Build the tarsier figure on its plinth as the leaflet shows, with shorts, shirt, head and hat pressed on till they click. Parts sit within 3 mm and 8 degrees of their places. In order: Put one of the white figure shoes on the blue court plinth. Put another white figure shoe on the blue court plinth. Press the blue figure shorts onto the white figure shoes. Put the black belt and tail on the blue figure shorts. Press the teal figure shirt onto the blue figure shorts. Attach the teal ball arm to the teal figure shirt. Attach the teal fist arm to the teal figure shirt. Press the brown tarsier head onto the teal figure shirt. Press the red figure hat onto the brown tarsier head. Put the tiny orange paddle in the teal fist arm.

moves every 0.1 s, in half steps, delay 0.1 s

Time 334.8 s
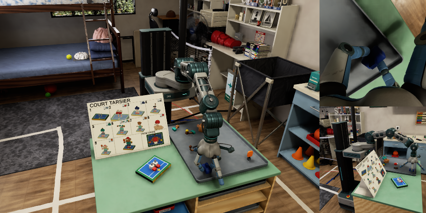C528 R556699471502600494407499462027t500479657i622500640m500525657r378500640e547601539

R441452511462454499500t500519490i493500505m500470483r507500505e476422565
R437466510462446505500i493500505r507500505e469438558
R435478508469442514500i493500505r507500505e469454542
R435480508476438519500i493500505r507500505
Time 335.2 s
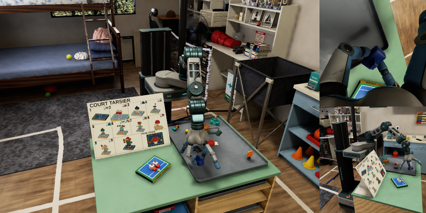C528 R543691472506595469428483433026t500480657i614500646m500524657r386500646e541587551

R435484508483438524500i493500505r507500505
R432488506489438528500i493500505r507500504
R432490506494436529500t500518491i493500504r507500504
R432490506498436531500i492500504r508500504
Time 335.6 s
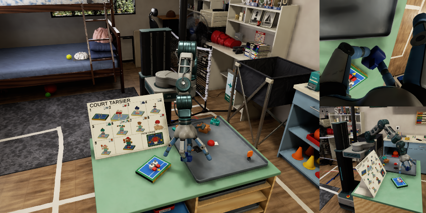C528 R529688474505592462472465411026t500480657i606500652m500524657r394500651e534583554

R432494506498438531500i493500504
R434494506500438530500i494500503r505500503
R432496506504436530500
R434498506510436529500r503500502e470508488
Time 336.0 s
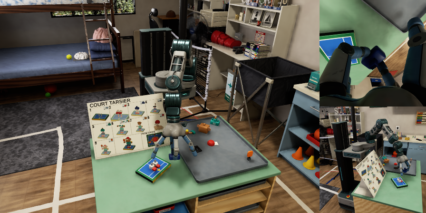C528 R514687475502593464523465409026t500480657i599500655m500524657r400500655e527581553

R436502504519438526500e471514479
R436504504527440521500e466522466
R436508502532442514500
R438512502537446509500
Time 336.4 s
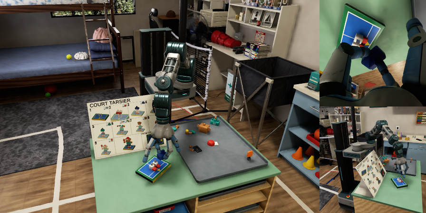C528 R500688477500598482566486426026t500480657i598500656m500524657r402500656e520586547

R452520500533462504500
R470528500524480501500
R486520502512492500500
hold
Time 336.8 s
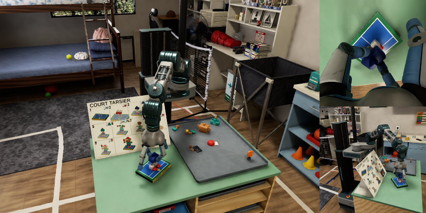C528 R493693478500600500579500439026t500480657i598500656m500524657r402500656e513593538

hold
R498502500498500498500
R496506502
R496510502498500498500
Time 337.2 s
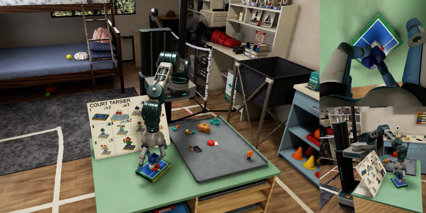C528 R492693478501600500579499439026t500480657i598500656m500524657r402500656e512593538

R500512500
R500512500
R500510500
hold
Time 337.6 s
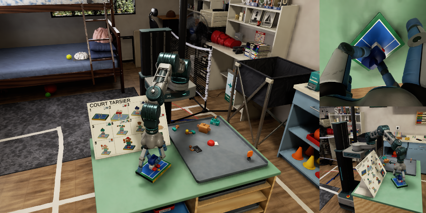C528 R492696478501600499579498439026t500480657i598500656m500524657r402500656e512594538

R500502500
hold
hold
R500508500
R500516500
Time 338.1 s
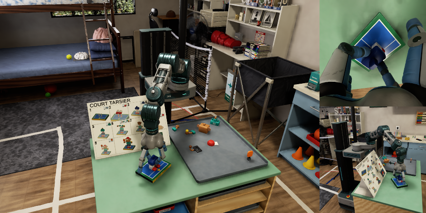C528 R493697478501600499579498439026t500480657i598500656m500524657r402500656e512595537

R500518500
R500516500
hold
hold
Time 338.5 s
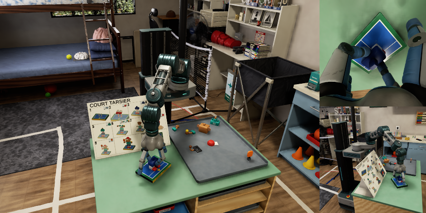C528 R493698478501600499579498439025t500480657i598500656m500524657r402500656e511596537

R500506500
R500498500
hold
hold
Rt500515492m500475486
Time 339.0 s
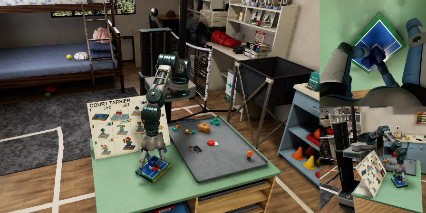C528 R493698478501600499579498439026t500479657i598500656m500524657r403500656e512596537

Rt500505498i499500500m500482492r501500500
Rt500479507i498500501m500513506r502500501
Rt500450506i497500501m500549506r503500501
Rt500435501i497500501m500559503r503500501
Rt500450495i497500501m500548498
Rt500473494m500532494
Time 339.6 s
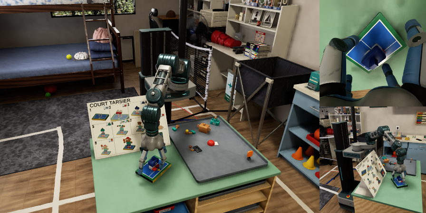C528 R492698478501600499579498439125t500424663i594500657m500569664r406500657e511596537

Rt500489497m500519495
Rt500495498
R500496500t500504499i493500500m500498498r507500500
R500478500t500512499i487500500m500490499r513500500
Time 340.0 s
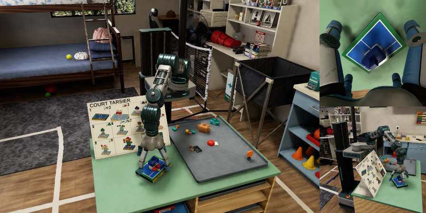C528 R492698478501600499579498439160t500407658i593500657m500592658r407500657e512595537

R502460502496500500500t500512500i488500500m500489499r512500500
R516446514484508502500t500512500i488500500m500489500r512500500
R534444532470518502500t500512500i488500500m500489500r512500500
R552452548461532497500t500512500i488500500m500488500r512500500
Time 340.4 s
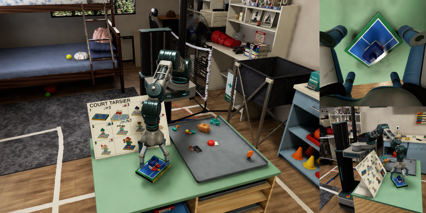C528 R495689479500600490577494436138t500422658i578500657m500579658r421500658e517585547

R562466557461546491500t500512500i488500500m500489500r512500500
R568480562472554483500t500512500i488500500m500489500r512500500
R575486565485558478500t500512500i488500500m500488500r512500500
R575492565495560474500t500512500i488500500m500488500r512500500
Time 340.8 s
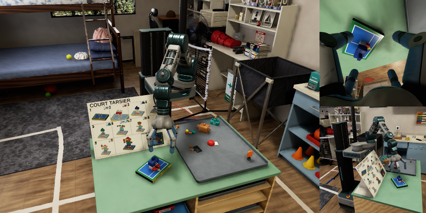C528 R508682491500594466549471418110t500438658i564500658m500566658r436500658e528572565

R577496565502560471500t500512500i488500500m500488500r512500500e543480557
R577498565506558469500t500512500i488500500m500488500r512500500e536486550
R577500567506558471500t500512500i488500500m500488500r512500500e533482542
R574504563506558471500t500512500i488500500m500488500r512500500e531480540
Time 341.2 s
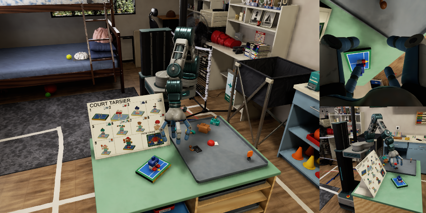C528 R525681505505594465502465406081t500452658i550500658m500552658r449500658e536568577

R570506560507552473500t500512500i488500500m500488500r512500500
R557504549506536481500t500512500i488500500m500487500r513500500
R538502533505522489500t500513500i488500500m500487500r513500500
R520502516t500506500i488500500m500487500r513500500
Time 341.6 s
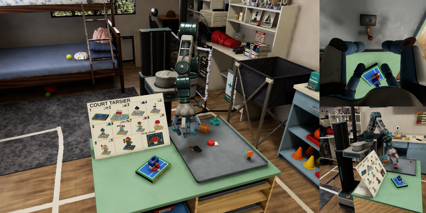C528 R539682517509594467466471410051t500467658i536500658m500538658r464500658e542565583

Rt500506500i493500500m500489500r506500500
R500500500i494500500m500494500r506500500
Rt500503499i496500499m500497499r504500499
R500502498502500500500t500501500i497500500m500498500r503500500
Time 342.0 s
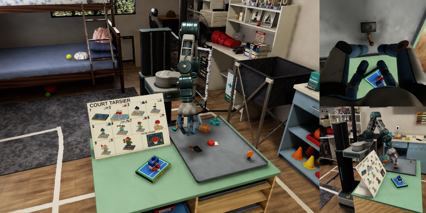C528 R540683518509594467464472411032t500475658i527500658m500526658r473500658e542565584

R502516488515500504500
R505530477527500509500
R506536471533500510500m500499500
R509538473535500510500
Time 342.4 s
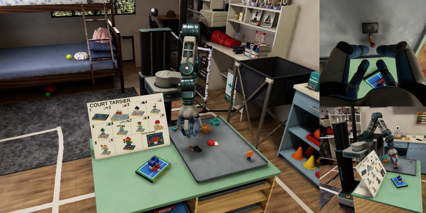C528 R541687515505598480465483408030t500475658i525500658m500525658r475500658e543570573

R507546479529500508500
R504552483521500505500
R501546492510500503500
R500534498
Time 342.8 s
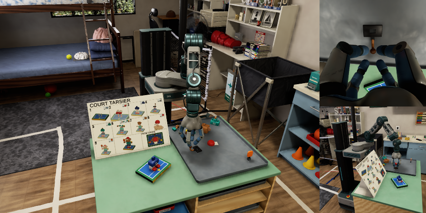C528 R542697511500600500465500406030t500475658i525500658m500524658r476500658e544579560

R500518500
R500506500
hold
hold
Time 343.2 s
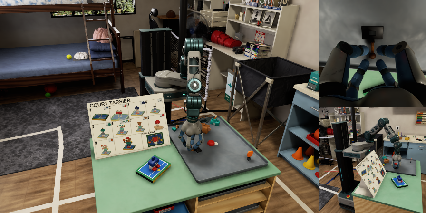C528 R542700511500600500465500406030t500475658i525500658m500524658r476500658e544581559

R500504500t500506500i495500500m500494500r506500500
R500506500
R500504500t500506500i494500500m500494500r506500500
R500502500t500506500i494500500m500494500r506500500
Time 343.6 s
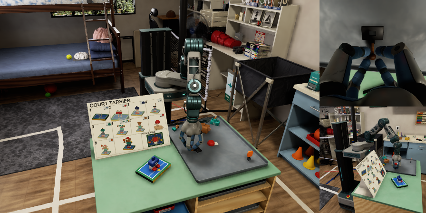C528 R542701511500600500465500406019t500481658i520500658m500519658r481500658e544581558

Rt500506500i494500500m500494500r506500500
R500500500t500506500i494500500m500494500r506500500
Rt500501499i497500499m500499499r501500499
R500496500t500506497i493500496m500491495r508500496
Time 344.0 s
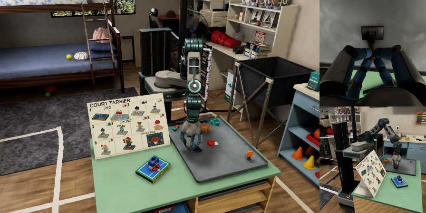C528 R542701511500600500465500406012t500485659i516500659m500516659r484500659e544581558

R500478500t500510494i486500492m500484491r515500491
R496456499496502499500t500513493i481500489m500480489r520500489
R479434493483508496500i482500490r519500489
R458424483471516492500r518500490
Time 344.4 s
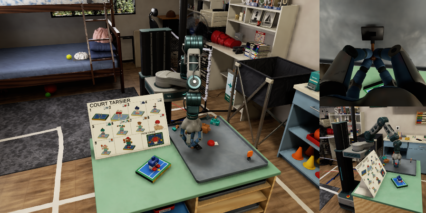C528 R540693511501600494462495407010t500486657i515500657m500515658r486500657e543575564

R434428474464530488500
R417442466462542487500e458472550
R408454459470550488500e462490531
R406462457482552488500e460496503
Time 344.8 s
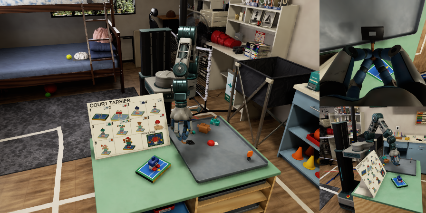C528 R524680503504595469437478426010t500486657i515500657m500515658r486500657e535568574

R404472454493554489500e459498481
R399480452499556488500e458508471
R401484452508556487500e454520455
R401490452519554488500
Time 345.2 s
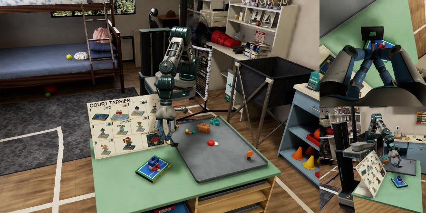C528 R503674493499595467411484458010t500486657i515500657m500515658r486500657e526570568

R407500451533550490500
R416508456541542491500
R442518469537528493500
R466526482526514497500
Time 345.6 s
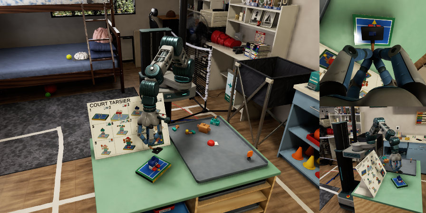C528 R485676485499600494401498485010t500486657i515500657m500515658r486500657e513581549

R487518494514504498500
R498506498
hold
hold
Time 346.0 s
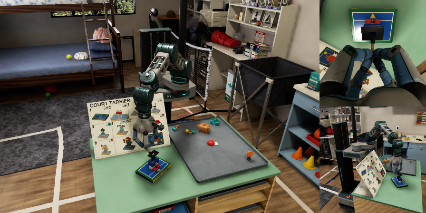C528 R484678485500600500401500487010t500486657i515500657m500515658r486500657e510584545

R502506502497502504500
R502512502497502506500
R502512502497502506500
R500512500
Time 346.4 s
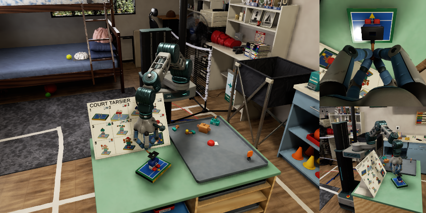C528 R484680485497600498401496488010t500486657i515500657m500515658r486500657e512584545

R500512500
R500510500
R500506500
hold
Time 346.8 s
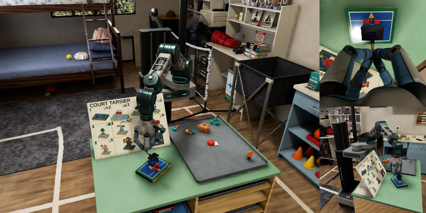C528 R484682485496600498401496488010t500486657i515500657m500515658r486500657e512585545

hold
R500510500
R500520500
R500520500
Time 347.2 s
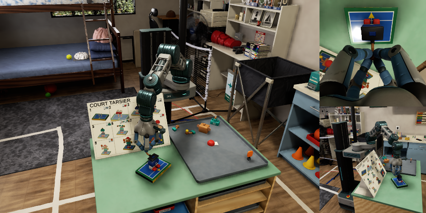C528 R484685485496600498401496488010t500486657i515500657m500515658r486500657e512586544

R500514500
R500508500
hold
hold
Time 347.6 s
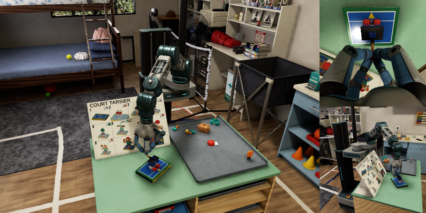C528 R484687485496600498401496488010t500486657i515500657m500515658r486500657e512587544

Rt500511494i488500494r512500494
Rt500499500i500501500m500493497r500501500
Rt500474507i535500508m500523506r463500509
Rt500448507i587500496m500549507r412500496
Rt500428499i594500487m500572501r406500487
Ri578500473m500551498r423500472
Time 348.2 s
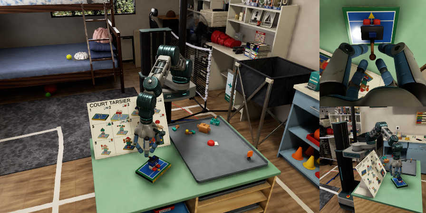C528 R484687485496600498401496488074t500450665i565500665m500543665r434500666e512587544

Rt500470493i541500477m500537493r464500480
Rt500489496m500518494r482500486
Ri507500494m500511496r492500493
R500496500t500505500m500499498
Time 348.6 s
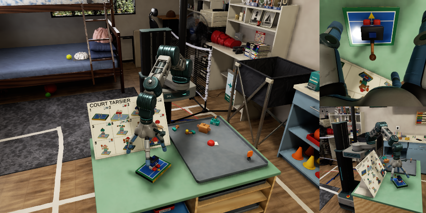C528 R484687485496600498401496488160t500407658i623500640m500590659r379500641e512587544

R502478500t500512500m500490499
R506460503498498500500t500512500m500489500
R535456520488494500500t500511499m500489499
R565464536478492501500t500511500m500489500
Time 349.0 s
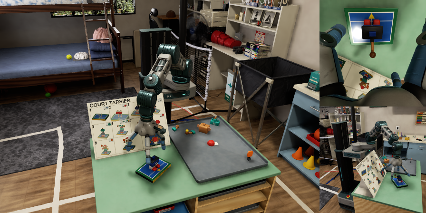C528 R485681485496600496401496487144t500419658i624500638m500582658r376500638e515581549

R589472549474486499500t500512500m500489500
R596482555474482499500t500512500m500488500
R596488557478480499500t500511500m500489500e559458585
R596490559482480498500t500512500m500489500e554468580
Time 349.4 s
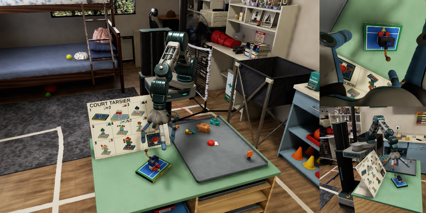C528 R504676495498597477403492477117t500433658i624500638m500569658r376500638e528570567

R596492559486480498500t500512500m500489500e550472574
R594494561490478497500t500512500m500488500
R591494563496478497500t500512500m500488500
R589496565500478498500t500512500m500488500
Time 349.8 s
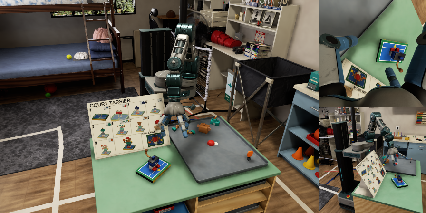C528 R525674508504594467408491463089t500448658i624500638m500556658r376500638e538564582

R585498570502478500500t500512500m500488500
R584498574502476500500t500512500m500488500
R580498577504476498500t500512500m500487500
R576500579504476498500t500506500m500487500
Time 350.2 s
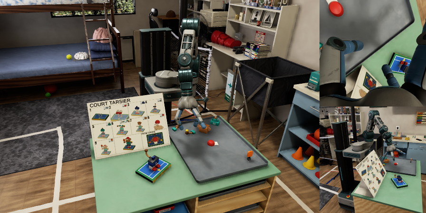C528 R544673523510594468415491448060t500463658i624500638m500542658r376500638e545560595

R573502584504478500500t500505500m500494500
R571502588504478500500t500502500m500494500
R567504588506476497500t500505499i499500501m500495498r501500501e520494564
R564504591506476497500t500501500i501500500m500498500e512500565
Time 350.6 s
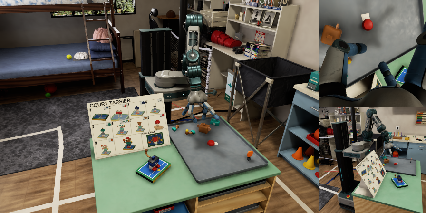C528 R560674541515595472425493434044t500469658i624500638m500532658r376500638e550558608

R558506594506478497500t500499500m500499500r501500500e508502567
R556506596505478495500t500498500r500500499e502504562
R554510596507478495500r499500499e497504559
R552512594506480497500e497504557
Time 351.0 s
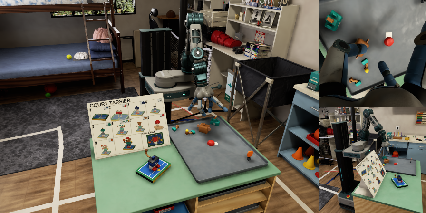C528 R573675562522595479437498422042t500469657i625500638m500531658r377500638e551558622

R550518595504482498500e498504549
R545522589502484498500e501502540
R533526568500490500500
R522526544500494500500
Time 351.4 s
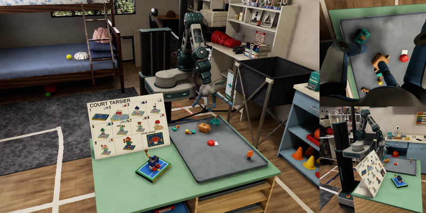C528 R583679581526595484448500415042t500469657i625500638m500531658r375500638e552559631

R511518521
hold
hold
hold
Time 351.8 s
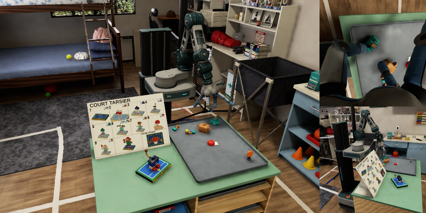C528 R585682585526595484449500414042t500469657i625500638m500531658r375500638e553559630

R509516493507500511500
R519530488513500525500
R524540485516500530500
R523544487518500530500
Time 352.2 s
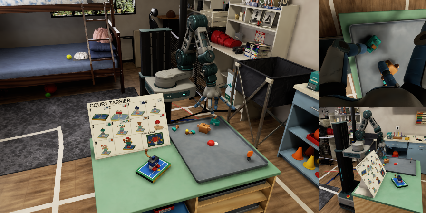C528 R588688583513599492449500414042t500469657i625500638m500531658r375500638e561563623

R517548490515500522500
R513550492508500515500
R506544497503500508500
R502532500
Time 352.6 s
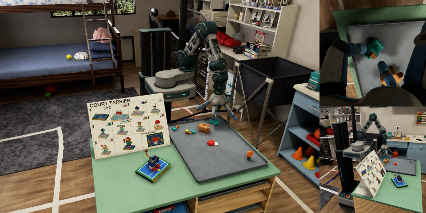C528 R591698582500600500449500414042t500469657i625500638m500531658r375500638e571571612

R500516498
hold
R498500500
hold
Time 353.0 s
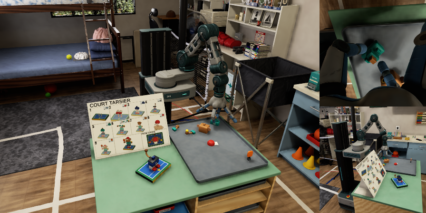C528 R590700582500600500449500414042t500469657i625500638m500531658r375500638e572572611

hold
hold
R500504500t500504500m500495500
R500506500
R500506500t500504500m500495500
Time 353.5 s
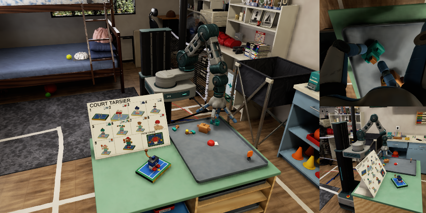C528 R590701582500600500449500414036t500472657i625500638m500527658r375500638e572572611

Rt500505500m500495500
Rm500495500
Rt500505500m500495500
Rt500505500m500495500
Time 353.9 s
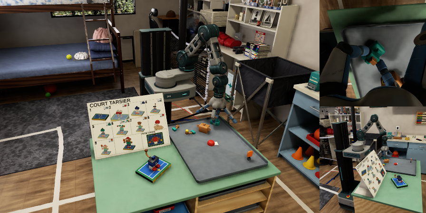C528 R590702582500600500449500414026t500477658i625500638m500522658r375500638e572573610

R500496498t500501500m500499500
R500478498t500508496i498500502m500486493r503500503
R495458495500500498500t500517490i495500505m500472483r507500506
R477444479495496493500t500523486i493500506m500464475
R459440459490490487500i493500506m500465476r507500506e443462527
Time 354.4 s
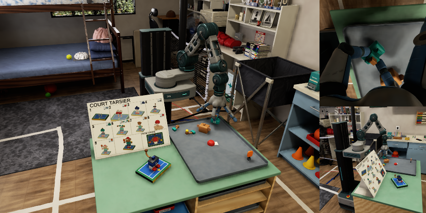C528 R590695581501600499450500414022t500480656i622500640m500520657r379500641e567568614

R444444442484482484500i493500505r507500505e436470522
R435454434482476486500t500521488i493500505r507500505e441480511
R431464430481472490500i493500505r507500505e451484498
R430470426479472495500i493500505r507500505
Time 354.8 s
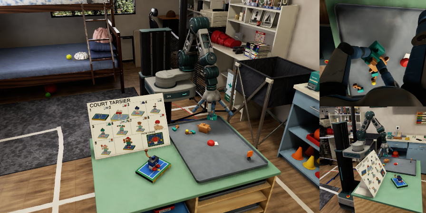C528 R578684568513598488462494408021t500480656i613500647m500520657r387500647e555562617

R430474426478470501500i493500505r507500505
R428476424478470505500i493500504m500465476r506500504
R428478422481470508500
R428480422483470512500r501500500
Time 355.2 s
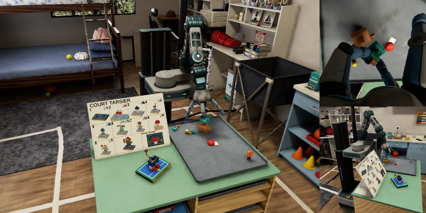C528 R562679552516596476484479404021t500480656i605500652m500520657r395500653e549562613

R430482422486470516500i496500502
R428484422488470518500i495500502e481516464
R428486422492470517500i495500502r503500502e479520460
R428486422492470517500i496500502r505500503
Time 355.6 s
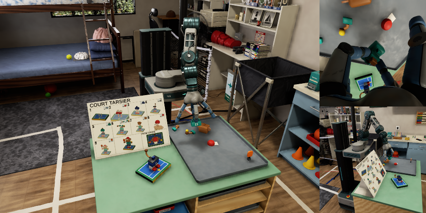C528 R547675535511595471509470405021t500480656i600500654m500520657r395500652e544565605

R428488420492468517500
R430490420492468519500r501500500
R428492422494470519500
R430492422496470519500r500500499
